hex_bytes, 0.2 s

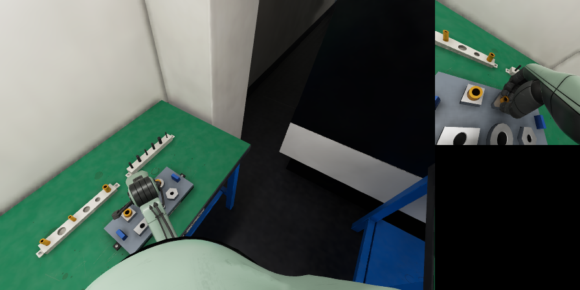R -298 754 354, -1 100 2, -58 -2 82, 14, tips 19 39 149, 31 72 150, 8 71 150, -13 52 67. Base. Camera 819, 0 77 63, 100 0 0

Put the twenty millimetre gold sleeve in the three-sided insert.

80E81A742800800800C888007A28017F58588017FF8728008007F2826800800800
